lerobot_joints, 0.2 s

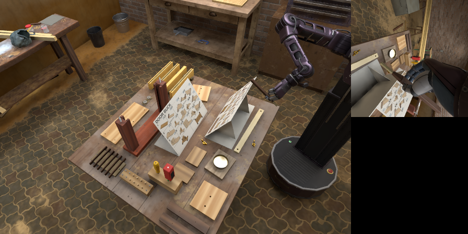R joints 120 48 -127 126 50 -79 45, 494 -232 383, 15 -67 -73, 92 36 -15, 9, tips 13 29 104, 20 51 105, 5 51 105, -8 35 48, -16 30 49. Torso joints 809. Base. Camera 1314 180 1232, -33 -55 -77, -80 59 -8
{"j1.pos": 120.3, "j2.pos": 48.0, "j3.pos": -127.1, "j4.pos": 125.8, "j5.pos": 50.1, "j6.pos": -78.5, "j7.pos": 45.4, "grip.pos": 11, "thumb_x.pos": 12.7, "thumb_y.pos": 29.1, "thumb_z.pos": 104.1, "index_x.pos": 20.1, "index_y.pos": 50.6, "index_z.pos": 105.3, "middle_x.pos": 5.0, "middle_y.pos": 50.9, "middle_z.pos": 105.0, "ring_x.pos": -8.1, "ring_y.pos": 34.9, "ring_z.pos": 47.8, "little_x.pos": -15.8, "little_y.pos": 29.7, "little_z.pos": 48.7, "t1.pos": 809.0, "forward.pos": 0.0, "left.pos": 0.0, "turn_left.pos": 0.0}

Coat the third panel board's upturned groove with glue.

{"j1.pos": 120.2, "j2.pos": 47.9, "j3.pos": -127.1, "j4.pos": 125.7, "j5.pos": 50.1, "j6.pos": -78.5, "j7.pos": 45.4, "grip.pos": 0, "thumb_x.pos": 14.7, "thumb_y.pos": 45.0, "thumb_z.pos": 98.1, "index_x.pos": 18.7, "index_y.pos": 42.6, "index_z.pos": 102.5, "middle_x.pos": 4.9, "middle_y.pos": 43.4, "middle_z.pos": 101.9, "ring_x.pos": -8.2, "ring_y.pos": 34.7, "ring_z.pos": 47.7, "little_x.pos": -15.0, "little_y.pos": 29.8, "little_z.pos": 48.9, "t1.pos": 809.0, "forward.pos": -52.6, "left.pos": -30.9, "turn_left.pos": 2.7}
